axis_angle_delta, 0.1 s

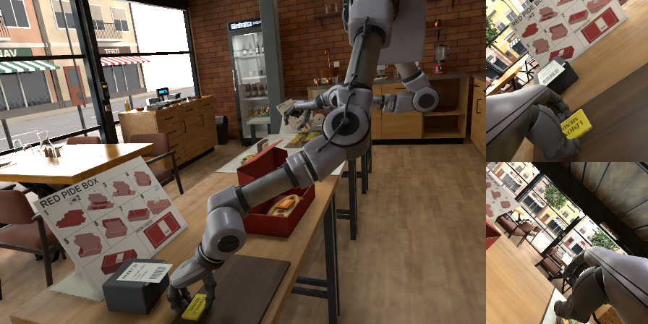R 376 -290 1058, 53 -6 -85, 84 14 52, 40, tips 15 20 124, 23 74 125, 5 74 125, -11 40 66, -27 37 59. L 418 599 825, 0 0 -100, -100 0 0, 37, tips 15 -20 124, 23 -72 125, 5 -72 125, -13 -71 121, -32 -68 109. Base. Camera 23 1186 1339, 37 -89 -27, -93 -35 -11

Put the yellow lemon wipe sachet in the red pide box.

right position: 0.0 0.0 0.0; gripper: 4.0; thumb: 0.0 0.0 0.0; ring: 0.0 0.0 -0.1; little: 0.0 0.0 0.0
left position: 0.0 0.1 1.3; gripper: 2.2; thumb: 0.0 -0.9 -0.2; index: -0.1 0.5 -0.1; middle: 0.0 0.2 0.0; ring: 0.0 0.1 0.0; little: 0.0 0.0 0.0
base: 0.0 0.0 0.0
